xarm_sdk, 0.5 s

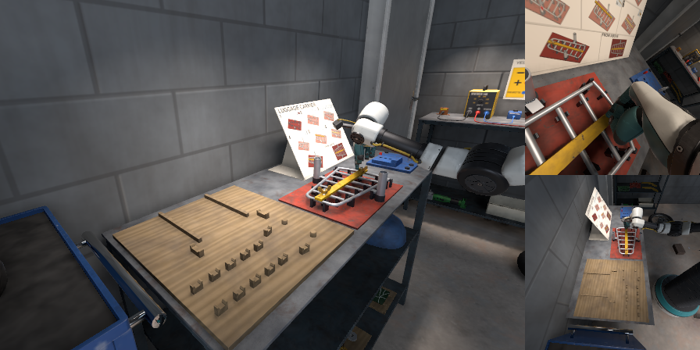R 454 -715 63, 0 0 -100, -2 -100 0, 0, tips 21 44 80, 17 47 124, 6 43 74, -10 41 66, -22 38 60. Base. Camera 585 263 393, 21 -91 -36, -98 -22 -2
arm.set_servo_cartesian([453.7, -715.1, 63.0, -179.7, -0.1, -1.0])
arm.set_gripper_position(0)
arm.move_thumb(20.9, 44.0, 80.2)
arm.move_index(17.4, 46.7, 123.9)
arm.move_middle(6.1, 43.4, 74.3)
arm.move_ring(-10.3, 40.6, 66.4)
arm.move_little(-22.5, 38.5, 60.1)
base.move(0.0, 0.0, 0.0)

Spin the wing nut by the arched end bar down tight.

arm.set_servo_cartesian([424.7, -737.4, 59.2, -179.9, 0.1, -0.9])
arm.move_thumb(20.9, 44.1, 79.9)
arm.move_index(16.8, 48.4, 124.5)
arm.move_middle(6.1, 43.4, 74.2)
arm.move_ring(-10.3, 40.6, 66.3)
arm.move_little(-22.4, 38.5, 60.1)
base.move(0.5, -0.2, 0.0)
